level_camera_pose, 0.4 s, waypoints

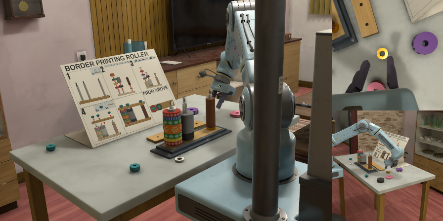R 159 429 1457, -48 82 -31, -55 -1 83, 41. Base. Camera 489, -2 30 96, 100 5 0
R540607614452582469445499583041 B500500500

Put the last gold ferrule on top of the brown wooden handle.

R535618612
